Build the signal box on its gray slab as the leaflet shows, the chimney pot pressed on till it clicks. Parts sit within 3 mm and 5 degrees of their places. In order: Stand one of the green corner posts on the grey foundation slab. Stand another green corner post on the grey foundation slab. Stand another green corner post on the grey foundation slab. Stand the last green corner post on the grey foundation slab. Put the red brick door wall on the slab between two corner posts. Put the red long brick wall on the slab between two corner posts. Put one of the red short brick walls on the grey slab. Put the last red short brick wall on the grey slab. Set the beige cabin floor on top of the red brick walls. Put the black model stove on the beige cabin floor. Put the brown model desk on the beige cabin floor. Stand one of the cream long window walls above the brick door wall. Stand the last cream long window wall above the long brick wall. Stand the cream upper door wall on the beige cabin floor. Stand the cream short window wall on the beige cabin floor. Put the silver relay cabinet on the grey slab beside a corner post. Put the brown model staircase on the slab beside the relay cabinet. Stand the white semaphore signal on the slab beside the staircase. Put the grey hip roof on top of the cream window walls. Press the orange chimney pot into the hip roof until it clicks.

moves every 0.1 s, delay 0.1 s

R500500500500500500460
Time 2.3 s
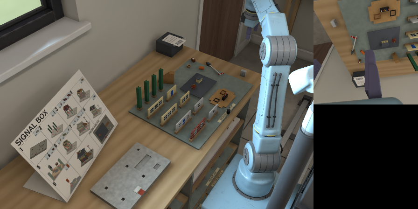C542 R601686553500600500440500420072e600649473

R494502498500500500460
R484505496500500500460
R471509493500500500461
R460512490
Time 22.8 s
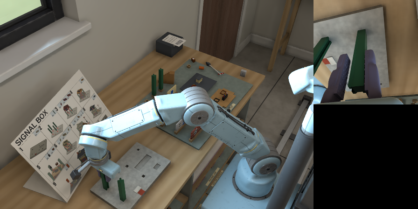C542 R454744423501600500420500560024e531673435

hold
R499500501
hold
hold
hold
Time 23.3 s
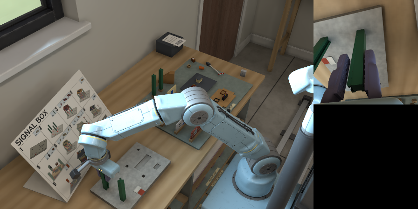C542 R454743423501600500420500560024e531673435

R500491500
R500481500
R501474500
R500471500
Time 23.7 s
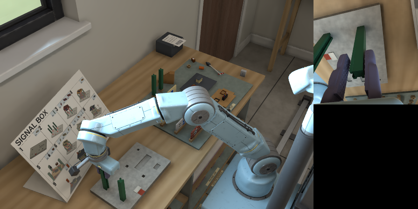C542 R454737423501600500420500560024e532672435

R501467503
R503466509
R508471525
R513480541
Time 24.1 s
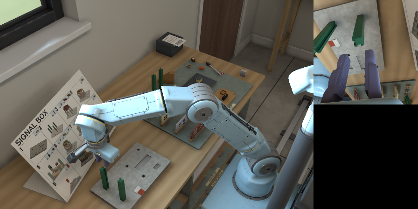C542 R455724426500600500420500559024e534670436

R516490550
R517498551
R517501551
R518502553500501500500
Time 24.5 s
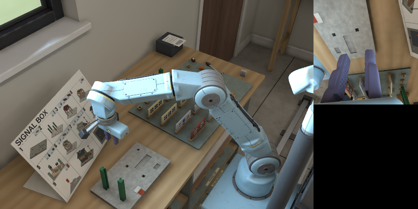C542 R463720450500600500420500560024e544662446

R517502552
R517502553
R517501552
R518501551
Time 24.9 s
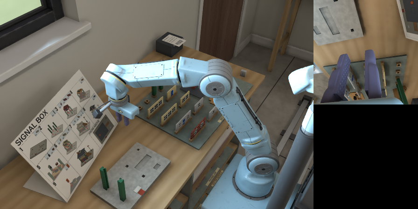C542 R470721470500600500420500560024e548660453

R517501552
R517502552
R517502552500501500500
R518502552
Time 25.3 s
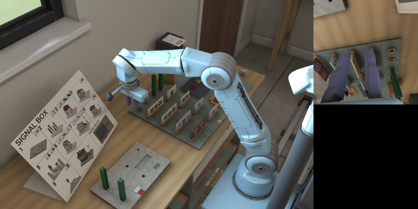C542 R478722493500600500420500560024e552659461

R518501552
R517502552
R517502552
R517502552
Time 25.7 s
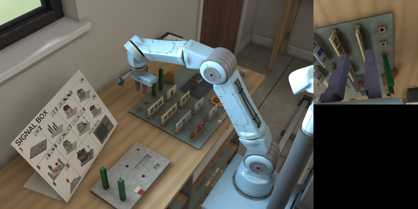C542 R487723518500600499421500561024e553661472

R518501553501501500500e501509528
R518502552
R518502551
R515504547
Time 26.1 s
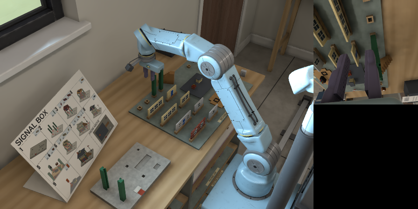C542 R495723541500600500421500561024e553666484

R511509533
R506512518
R502508507
hold
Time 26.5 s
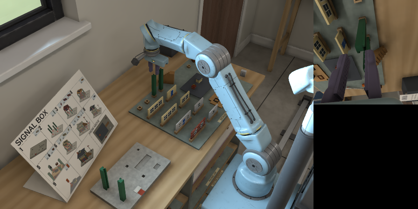C542 R499727551500600500421500561024e552669490

hold
hold
R500509500
R500519500499500500500
R500525500
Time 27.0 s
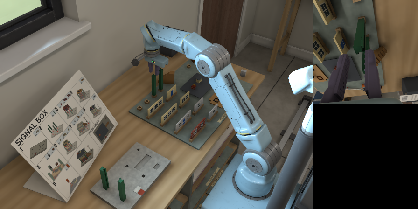C542 R499730551500600500421500561024e552670491

R500526500
R500525500
R500521500
R501512499
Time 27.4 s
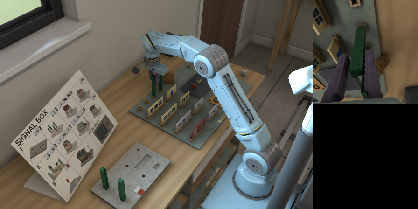C542 R499741551500600499421501561024e551672492

R502504498
hold
hold
R500500500500500500484
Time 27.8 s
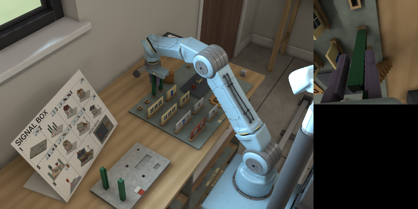C542 R499743551500600499421500562024e551671492

hold
hold
hold
hold
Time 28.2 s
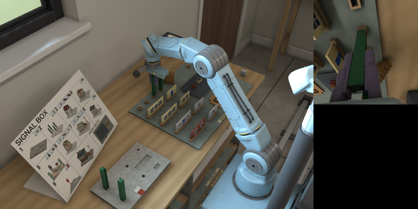C542 R499743551500600499421500562016e551671492

hold
hold
hold
R500491500
R500480500
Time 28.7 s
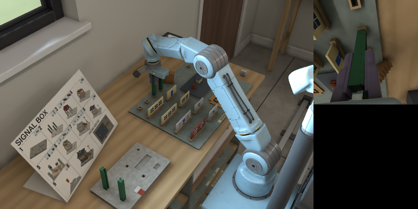C542 R499743551500600499421500562015e551671492

R500469496500499500500
R499464490500497500500
R498464477500491500500
R497471465500486500500
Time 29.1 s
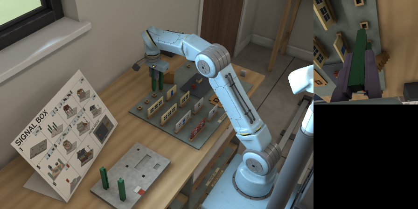C542 R499730549500600499420500560015e553669489

R497482458500484499500
R497492456500483499500
R497498455500482500500
R497500455500483500500
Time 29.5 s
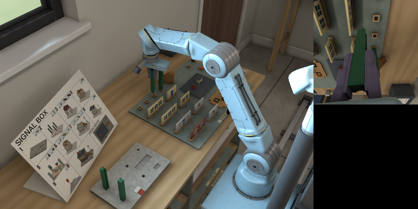C542 R498722531500600500408501539015e558661478

R496502455500483500500
R496503454499482500500
R497502454499482500500
R497502455500483500500
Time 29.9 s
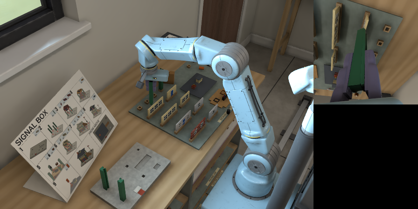C542 R496723509500600499401500510015e564654467

R496502455500483500500
R496502454500482500500
R497503456500483499500
R497503455500483499500
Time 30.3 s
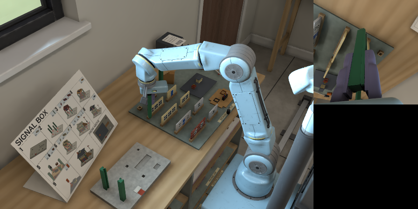C542 R494724492500600500401500487015e566652462

R497502455500483500500
R497502454499482500500
R496502454499482500500
R496502456500483500500
